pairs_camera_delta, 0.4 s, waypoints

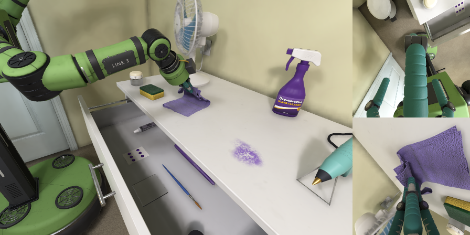R 49 -106 628, 45 35 82, -49 86 -10, 4. L -348 -512 731, -2 85 52, 56 44 -70, 102. Camera 515, 3 -85 -52

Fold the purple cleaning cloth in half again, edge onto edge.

R: position x=-23 y=+21 z=-18 rotation rx=+2.6 ry=+0.3 rz=-2.0 grip=-4 | L: position x=+0 y=+0 z=+0
